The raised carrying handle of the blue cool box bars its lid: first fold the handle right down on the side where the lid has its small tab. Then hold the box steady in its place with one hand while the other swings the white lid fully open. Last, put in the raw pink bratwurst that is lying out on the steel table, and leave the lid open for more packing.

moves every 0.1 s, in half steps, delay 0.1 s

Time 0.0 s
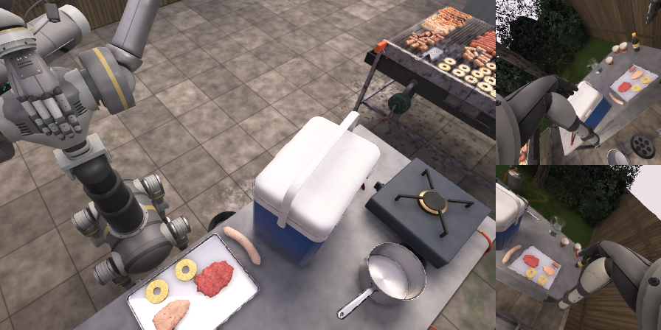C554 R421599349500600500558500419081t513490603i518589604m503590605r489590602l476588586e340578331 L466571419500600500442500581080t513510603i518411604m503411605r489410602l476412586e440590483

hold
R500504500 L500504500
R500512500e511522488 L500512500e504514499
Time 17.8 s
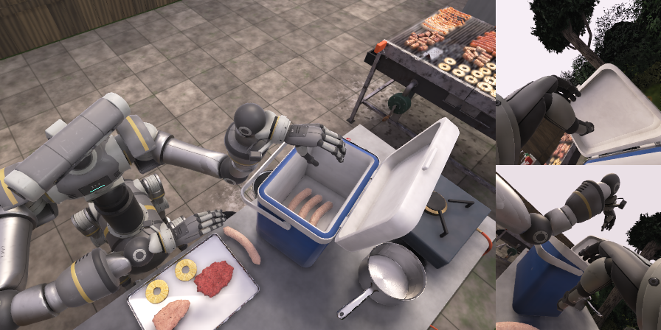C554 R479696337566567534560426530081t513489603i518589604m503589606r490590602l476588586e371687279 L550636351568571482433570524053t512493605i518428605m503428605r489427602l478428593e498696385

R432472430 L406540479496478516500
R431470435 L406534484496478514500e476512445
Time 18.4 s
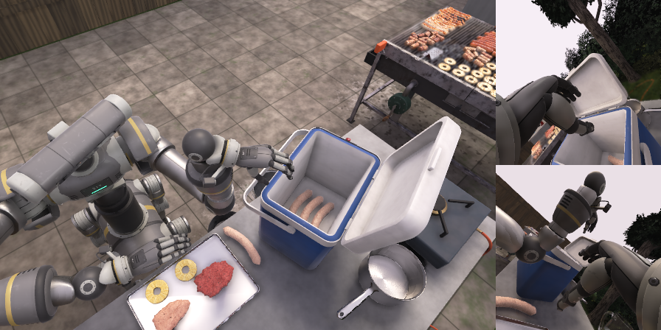C554 R457688315566567534560426530081t513489603i518589604m503589606r490590602l476588586e340662279 L520650345558581493419558503053t512493605i518428605m503428605r489427602l478428593e481705356

R445480447 L430570489497472518500t500499500i500501500r500502500l499499499e400546423
R457486458 L436580487495470520500t501493500i500504500m500502500e408552443
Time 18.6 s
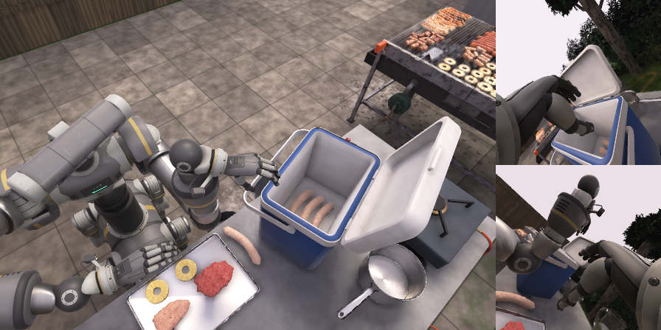C554 R452686311566567534560426530081t513489603i518589604m503589606r490590602l476588586e336660281 L514655345555583496416555496053t512493605i518428605m503428605r489427602l477429593e475707351

R475492472 L451588489495468520500t500499500i500502500m500501500r500501500l499496499e420558463
R490498488 L464592492497468520500r500501500l499497499e431562476
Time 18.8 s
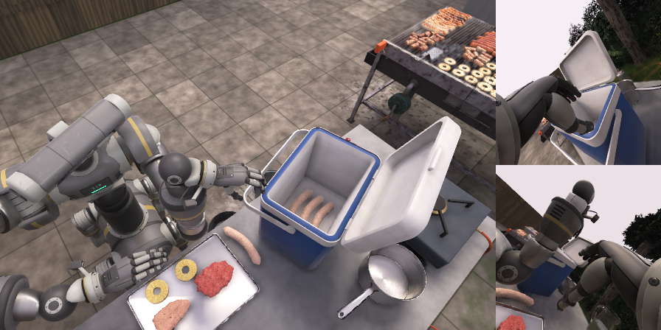C554 R447685307566567534560426530081t513489603i518589604m503589606r490590602l476588586e331657282 L507664344549587500414548486048t513490605i518430605m503429605r489429602l477430593e465713345

L476596495497470520500t500502500l500501500e438562489
L484600496495470520500l500500499e446562499
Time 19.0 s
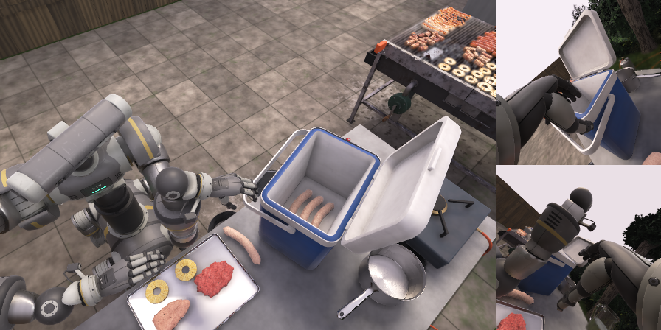C554 R447684306566567534560426530081t513489603i518589604m503589606r490590602l476588586e329656283 L504674343542591504413542475049t513491605i518430605m503429605r489429602l477427592e458720342

R502500499 L493602498493468519500e452560506
L499604498495470518500e457558510
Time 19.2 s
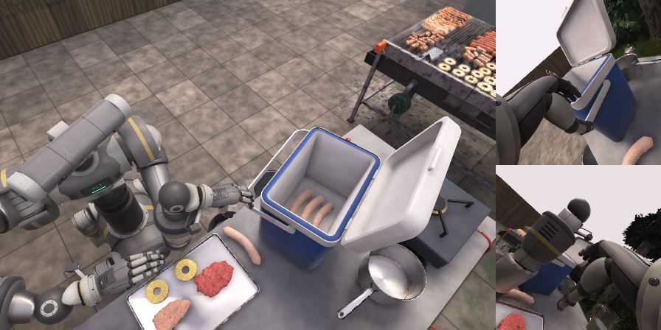C554 R447684306566567534560426530081t513489603i518589604m503589606r490590602l476588586e329656283 L502685343535594506413535464049t513492605i518430605m503429605r489429602l477429592e452726342

L501606498495470520500e458554512
L502606499495470520500e458546512
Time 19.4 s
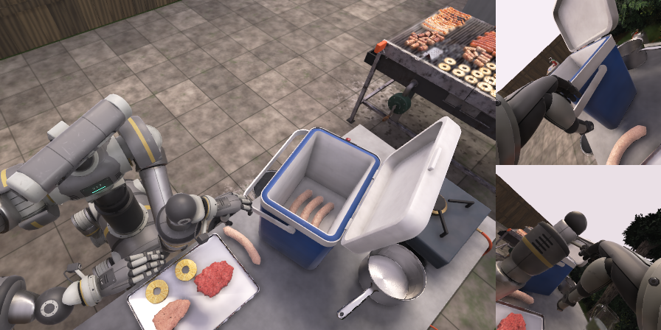C554 R447684306566567534560426530081t513489603i518589604m503589606r490590602l476588586e329656283 L502697343527596508416528453049t513492605i518430605m503429605r489429602l477427592e447733343

L502602499495472518500e460540512
L504600499494472516500e464534511
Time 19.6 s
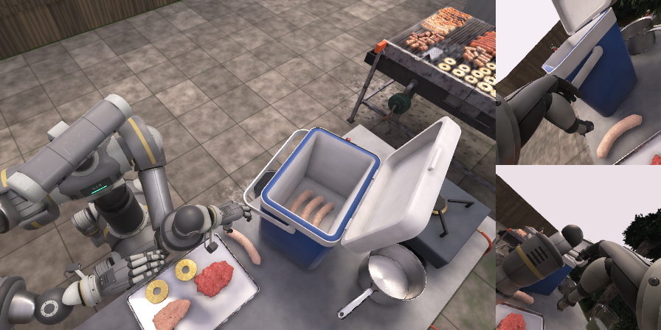C554 R447684306566567534560426530081t513489603i518589604m503589606r490590602l476588586e329656283 L502708343519598509420521443049t513492605i518430605m503429605r489429602l477427591e442738344

L504588499496476516500e469524509
L502564501497482511500e479516506
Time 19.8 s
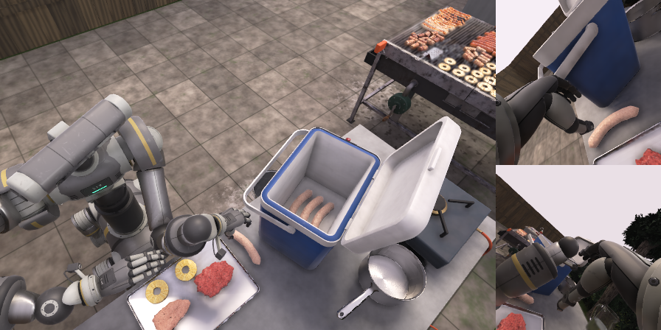C554 R447684306566567534560426530081t513489603i518589604m503589606r490590602l476588586e329656283 L502719343512599508425515435049t513492605i518430605m503429605r489429602l477427591e438742345

L501538502498488507500e487508504
L500518500
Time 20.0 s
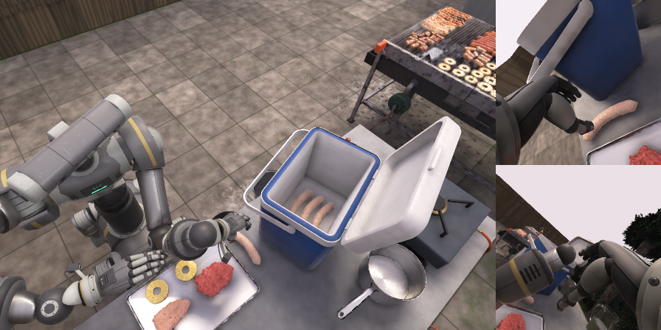C554 R447684306566567534560426530081t513489603i518589604m503589606r490590602l476588586e329656283 L502725343508599508430511430049t513492605i518430605m503429605r489429602l477427591e435744346

hold
hold
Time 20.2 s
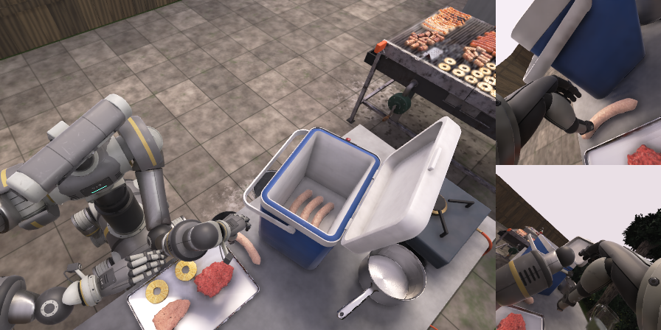C554 R447684306566567534560426530081t513489603i518589604m503589606r490590602l476588586e329656283 L502726343508599508430511430049t513492605i518430605m503429605r489429602l477427591e435744346

hold
L505514503498500499500t500499500i500501500r500502500l500502500e503512510
L509532508495500497500t500494500i500503500m500502500e504528522
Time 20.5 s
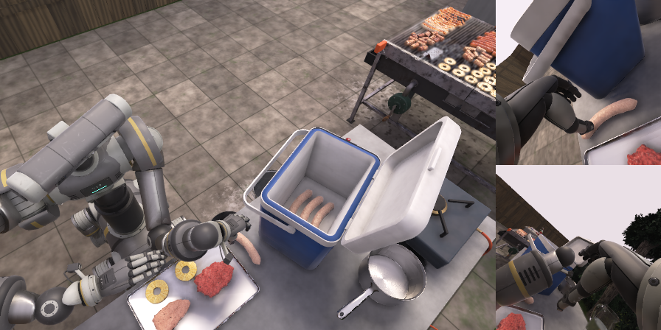C554 R447684306566567534560426530081t513489603i518589604m503589606r490590602l476588586e329656283 L502726343508599508430511430049t513492605i518430605m503429605r489429602l477427591e435744346

L514550513493502498500t500499500i500501500m500501500r500501500e506542536
L517558516491502496500t500497500i500502500m500501500e509548545
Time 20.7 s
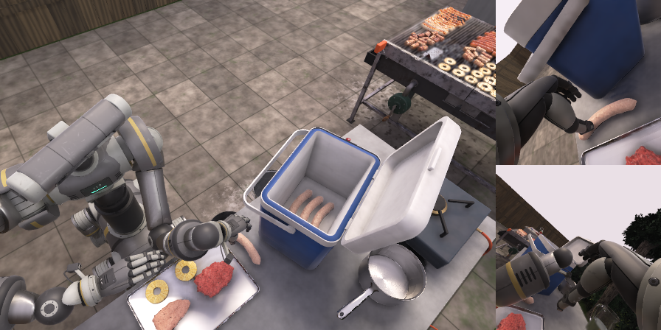C554 R447684306566567534560426530081t513489603i518589604m503589606r490590602l476588586e329656283 L503729344508599506430510430047t513490605i518431605m503430605r490431602l477429591e435747349

L515560514491500496500t500501500i500499500m500501500e508548548
L512560513493500496500e506544548
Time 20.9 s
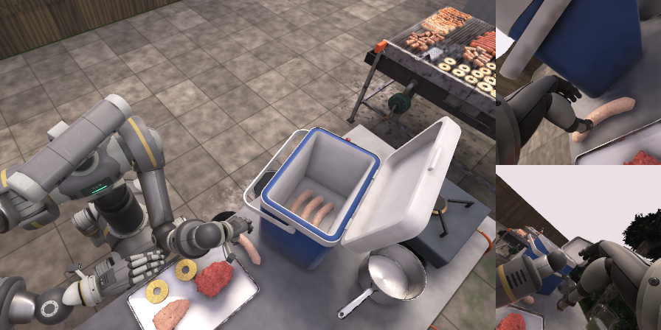C554 R447684306566567534560426530081t513489603i518589604m503589606r490590602l476588586e329656283 L504736345510599503429509430045t513489605i518432605m503430605r490431602l477429591e436752353

R500500500 L511556509495500497500i500499500e503538545
L508550506496500499500e502532541
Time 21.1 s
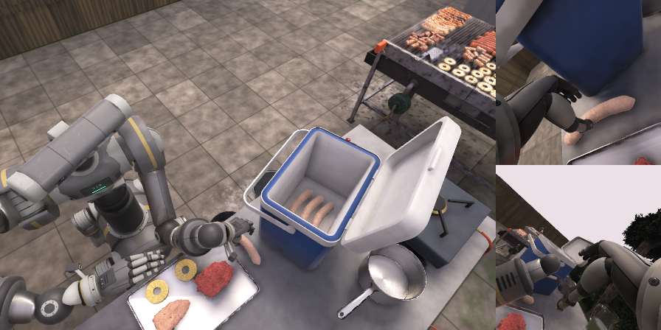C554 R447684306566567534560426530081t513489603i518589604m503589606r490590602l476588586e329656283 L506744347511599499429508430045t513489605i518431605m503431605r490431602l477429591e437759361

L505544503498500499500e502528537
L502540501t500499500i500502500m500502500r500502500l500503500e502524535
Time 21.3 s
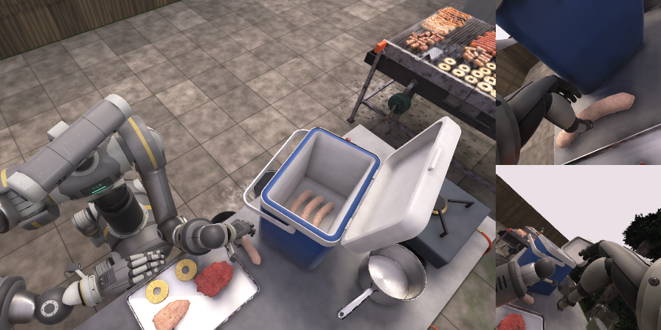C554 R447684306566567534560426530081t513489603i518589604m503589606r490590602l476588586e329656283 L507749347512599498429507429045t513489605i518431605m503431605r490431602l477429591e437762365

L501536502t500495500i500505500m500505500r500505500l500506500e503520530
L501530502498500501500i500505500l500506500e501516525
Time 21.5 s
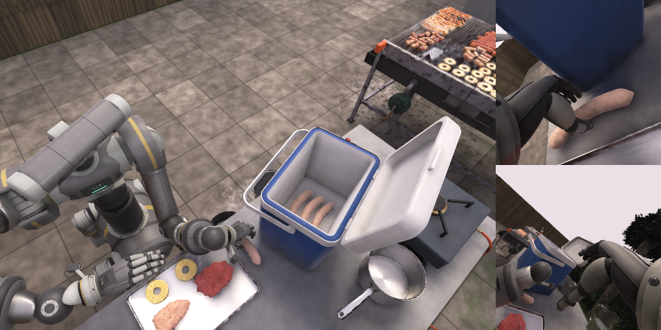C554 R447684306566567534560426530081t513489603i518589604m503589606r490590602l476588586e329656283 L507752347512599498430507429045t513489605i518432605m503432605r490431602l477430591e437763367

L500518500t500495500i500505500m500505500r500505500l500506500e500510513
Lt500496500i500505500m500505500r500506500l500506500
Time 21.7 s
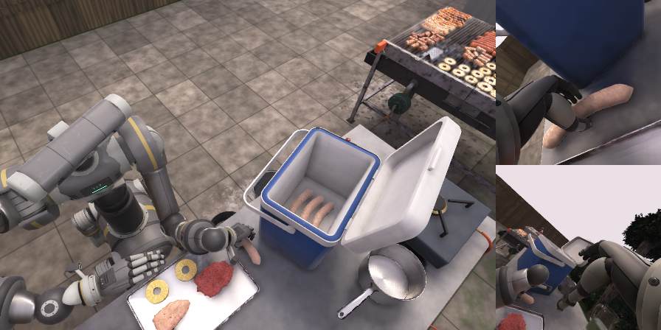C554 R447684306566567534560426530081t513489603i518589604m503589606r490590602l476588586e329656283 L507756348512599498430507429038t513486605i518435605m503435605r490435603l477435591e437765370

Lt500496500i500505500m500505500r500506500l500505500
Lt500496500i500504500m500505500r500506500l500505500
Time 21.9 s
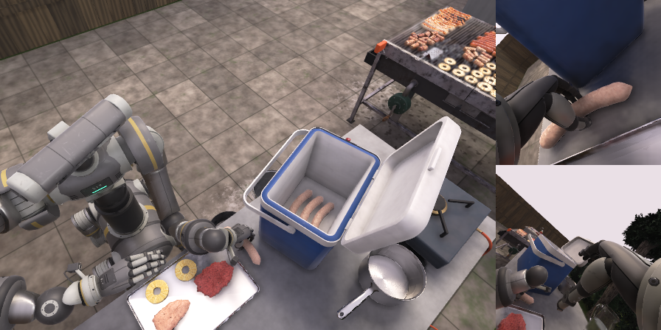C554 R447684306566567534560426530081t513489603i518589604m503589606r490590602l476588586e329656283 L507756347512599497430507429033t513484605i518438605m503438605r490438603l477438591e437765370

Lt500498500i500504500m500505500r500506500l500505500
Li500501500m500501500r500501499l500503500
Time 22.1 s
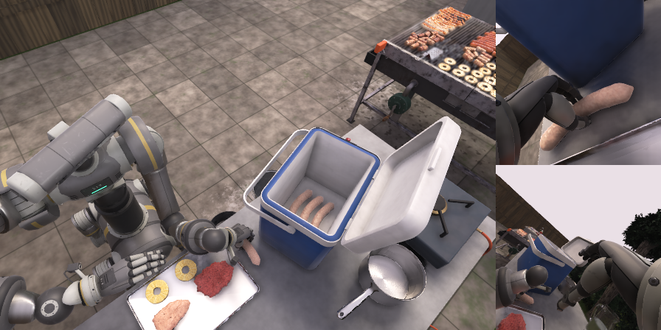C554 R447684306566567534560426530081t513489603i518589604m503589606r490590602l476588586e329656283 L507756347512599497430507429029t513483605i518440605m503440605r489441603l477441591e438765370

Lt500492498i500502499r500502499
Lt500486497i500504499m500501499r500502499
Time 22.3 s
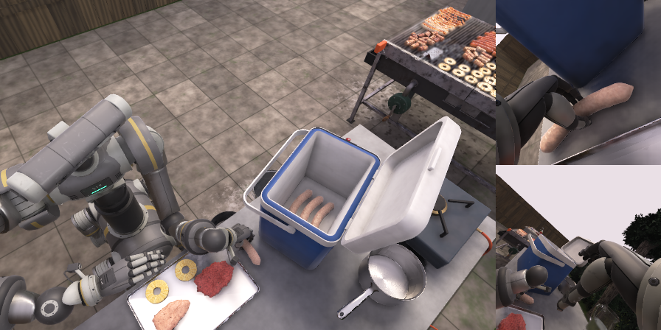C554 R447684306566567534560426530081t513489603i518589604m503589606r490590602l476588586e329656283 L507756347512599497430506429029t513483605i518441605m503442606r489442602l477444591e437765370

L500498500t500485497i500506499m501503499r500502500
L500484500t500487497e499492490
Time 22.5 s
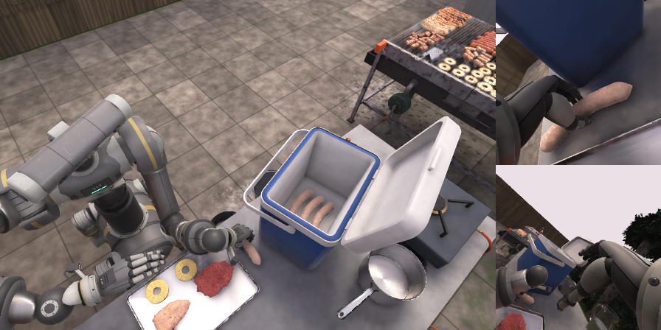C554 R447684306566567534560426530081t513489603i518589604m503589606r490590602l476588586e329656283 L507756347512599497430506429027t513481604i518441605m503441606r489442602l477444591e437765370

L500466500t500487497i500508499m500505499l500502500e499484475
L498452499i500508498r501504499e500476465
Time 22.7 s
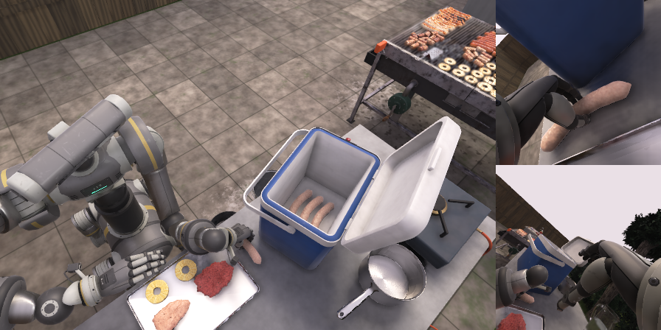C554 R447684306566567534560426530081t513489603i518589604m503589606r490590602l476588586e329656283 L507755347512599497430506429026t513480604i518441605m504441605r489442603l477444591e437765369

L496446495e498470459
L493436490e496462451
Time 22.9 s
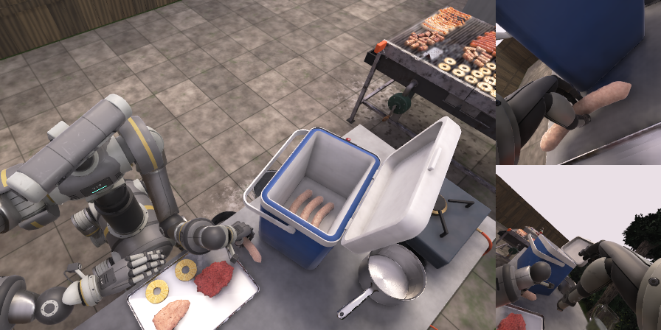C554 R447684306566567534560426530081t513489603i518589604m503589606r490590602l476588586e329656283 L507750347512599497430506429025t513480604i518442605m503442605r489442603l477445591e437762366

L490430486e494456445
L486428481e494452445
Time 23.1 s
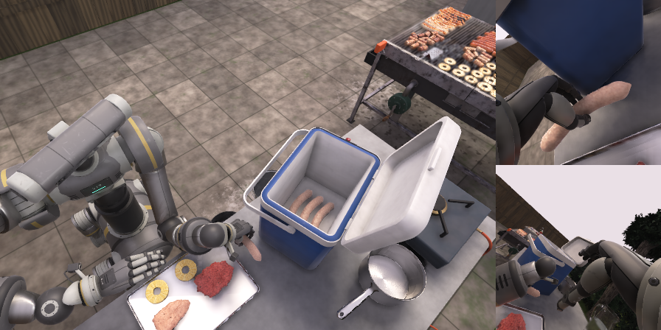C554 R447684306566567534560426530081t513489603i518589604m503589606r490590602l476588586e329656283 L506743346512599497430506429025t513480605i518442605m503443605r490443602l477446591e437758360

L486432479e494450450
L489442482e495458460
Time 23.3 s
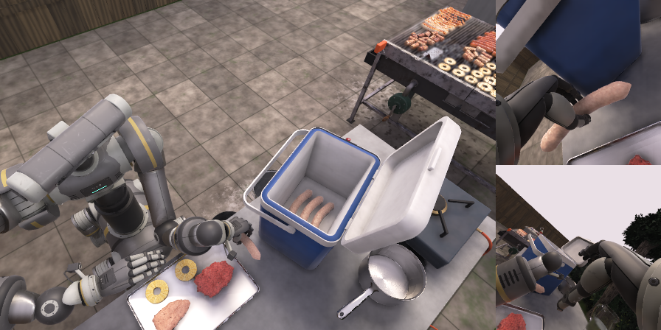C554 R447684306566567534560426530081t513489603i518589604m503589606r490590602l476588586e329656283 L505734344512599497430506429025t513480605i518442605m503443605r490443602l477446591e436750352

L490458488e496468472
L496478493e497484484
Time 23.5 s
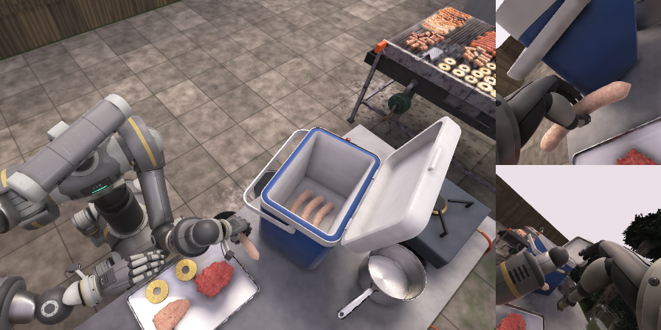C554 R447684306566567534560426530081t513489603i518589604m503589606r490590602l476588586e329656283 L504729342512599497430506429025t513480605i518442605m503443605r490443602l477446591e436748350

Le498494494
hold
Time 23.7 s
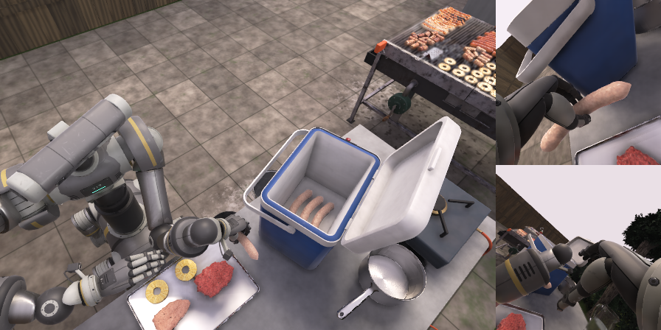C554 R447684306566567534560426530081t513489603i518589604m503589606r490590602l476588586e329656283 L503726341512599497430506429024t513480605i518442605m503443605r490443602l477446591e436746348

hold
L498480501499502498500
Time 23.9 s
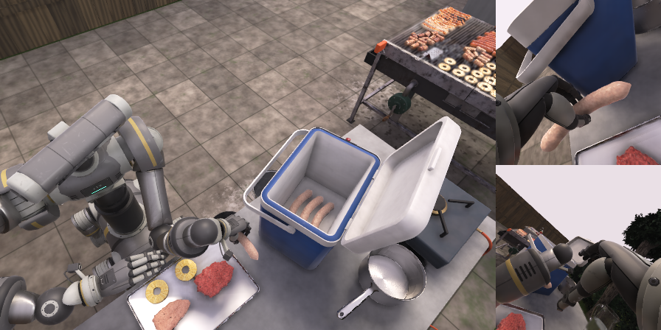C554 R447684306566567534560426530081t513489603i518589604m503589606r490590602l476588586e329656283 L503726341512599497430506429024t513480605i518442605m503443605r490443602l477446591e436746348

L500458500e508474483
L500432500497502497500e511454472
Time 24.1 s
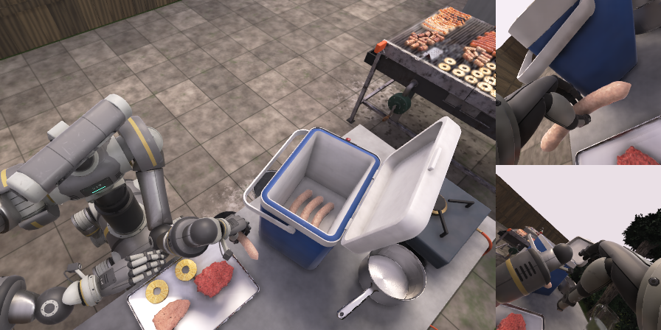C554 R447684306566567534560426530081t513489603i518589604m503589606r490590602l476588586e329656283 L503725341512599497429507430024t513480605i518442605m503443605r490443602l477446591e436745347

L500412500494504495500e513440465
L500398500494506495500e516428462
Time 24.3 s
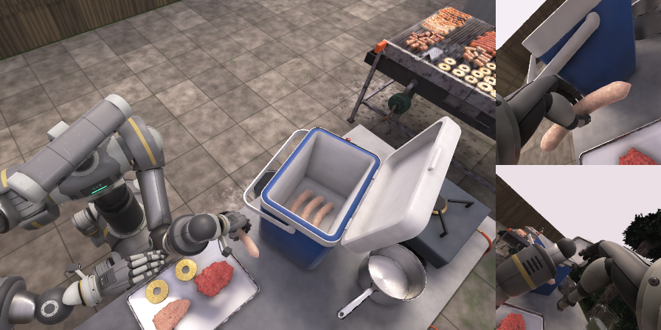C554 R447684306566567534560426530081t513489603i518589604m503589606r490590602l476588586e329656283 L503718341513599496429507430024t513480605i518442605m503443605r490443602l477446591e437740344

L500396500494504495500e517420466
L501394502494504495500e518416470
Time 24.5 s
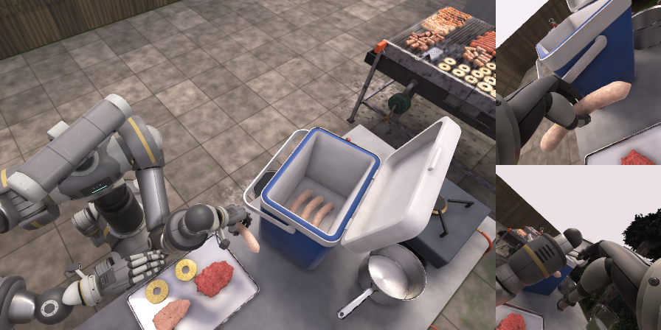C554 R447684306566567534560426530081t513489603i518589604m503589606r490590602l476588586e329656283 L503707341515599493427507432024t513480605i518442605m503443605r490443602l477446591e439732340

L503394503494506495500e519414474
L514396506498510499500t499487497e528410481
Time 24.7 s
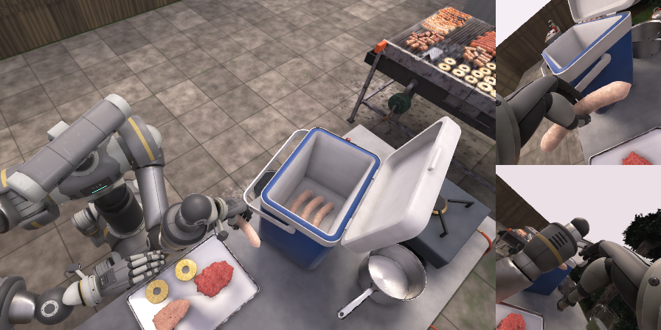C554 R447684306566567534560426530081t513489603i518589604m503589606r490590602l476588586e329656283 L503695341517598491427506432024t513480605i518442605m503443605r490443602l477446591e441723337

L533404513499514502500e540406493
L557424525500520508500e556412507
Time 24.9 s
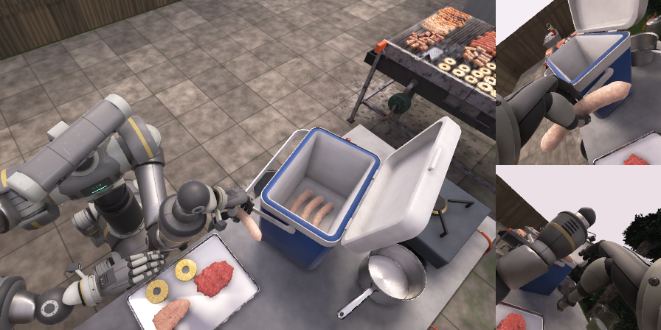C554 R447684306566567534560426530081t513489603i518589604m503589606r490590602l476588586e330656283 L505684342517598489424506435024t513480605i518443605m503443605r490443602l477446591e444713335

L578446533502526514500e568424520
L594470535503530518500e576438532
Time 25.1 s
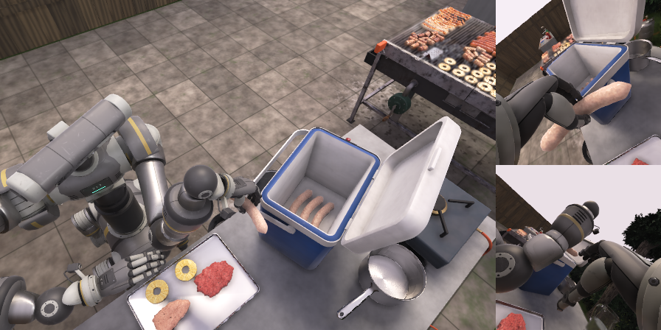C554 R447684306566567534560426530081t513489603i518589604m503589606r490590602l476588586e329656283 L510675344513598488420504441024t513480605i518443605m503443605r490443602l477446591e450703335

L596488537506530519500e578450540
L597498538506530519500e576456547
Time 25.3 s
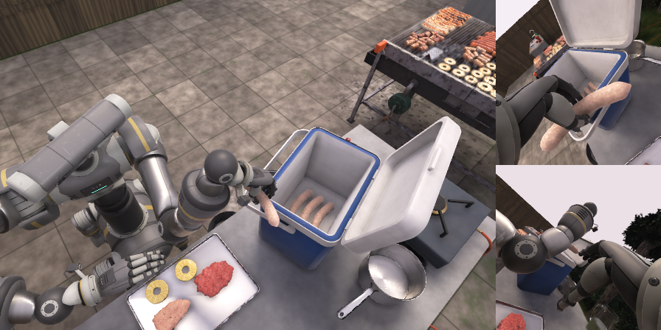C554 R447684306566567534560426530081t513489603i518589604m503589606r490590602l476588586e329656283 L520672348505599489413499450024t513480605i518443605m503443605r490443602l477446591e458696338

L597500540506528519500e566450549
L597500540506528519500e562442555
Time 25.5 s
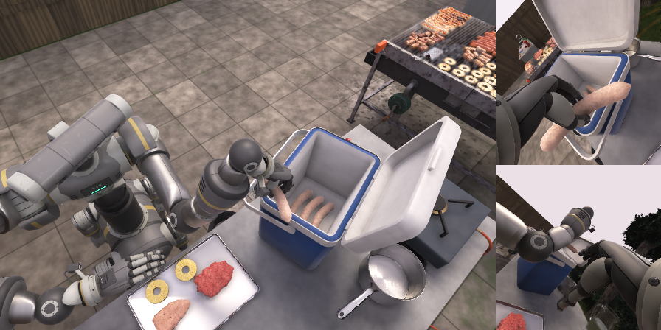C554 R447684306566567534560426530081t513489603i518589604m503589606r490590602l476588586e329656283 L530671352496600491409493460024t513480605i518443605m503443605r490443602l477446591e467691343

L594502537508530521500e562440563
L594508535508528519500e561444574
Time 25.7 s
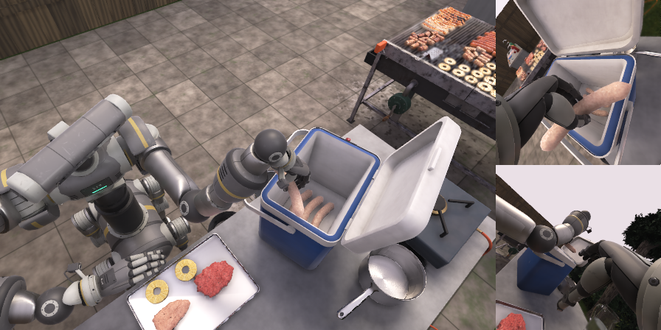C554 R447684306566567534560426530081t513489603i518589604m503589606r490590602l476588586e329656283 L540671357488599494406487469024t513480605i518443605m503443605r490443602l477446591e473684349

L589518534506526519500e555444580
L574536531505524517500e542460567
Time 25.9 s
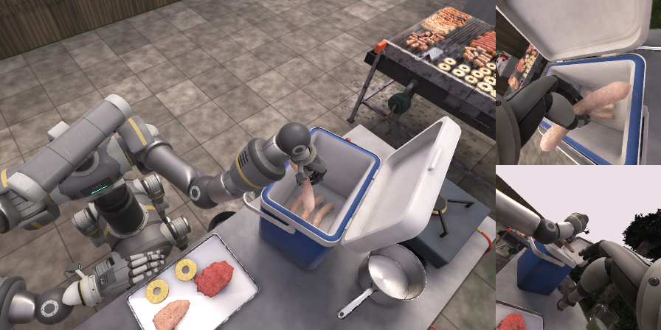C554 R447684306566567534560426530081t513489603i518589604m503589606r490590602l476588586e329656283 L550672361480598499404480480024t513480605i518443605m503443605r490443602l477446591e480678357

L556556521504522513500e534488551
L541568511505518509500e524518526
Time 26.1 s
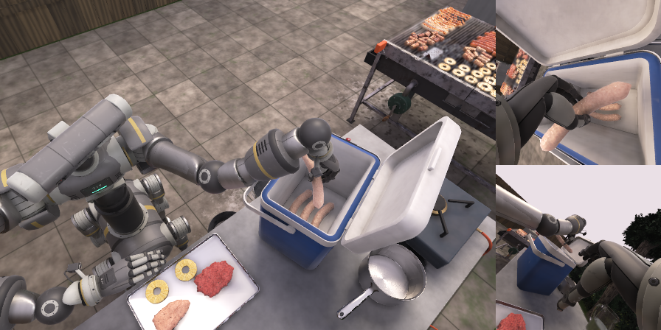C554 R447684306566567534560426530081t513489603i518589604m503589606r490590602l476588586e329656283 L558675365473596503404473488024t513480605i518443605m503443605r490443602l477446591e485673365

L526570509504512507500
L514572506502508506500
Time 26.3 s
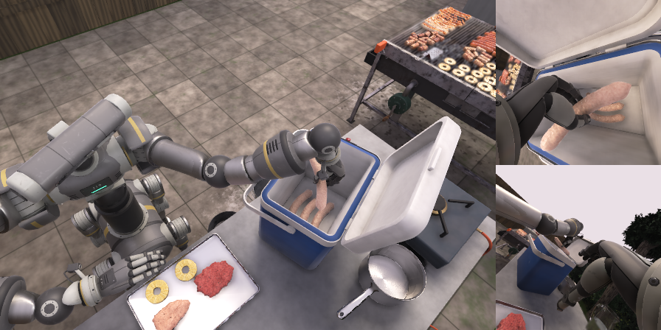C554 R447684306566567534560426530081t513489603i518589604m503589606r490590602l476588586e330656283 L563685367469595507405469496024t513480605i518443605m503443605r490443602l477446591e489677369

L510568505502508506500
L507558504501506504500
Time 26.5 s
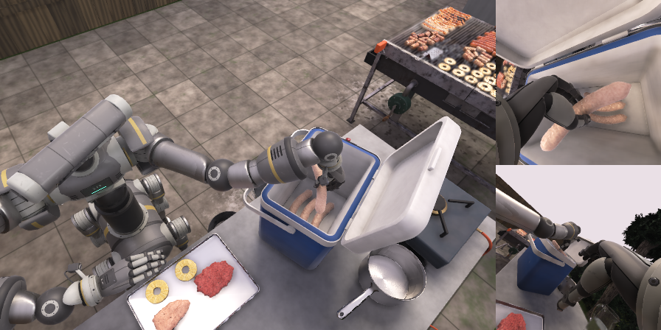C554 R447684306566567534560426530081t513489603i518589604m503589606r490590602l476588586e329656283 L565691367467594508406467497024t513480605i518443605m503443605r490443602l477446591e489679369

L505544503501504504500
L502524501
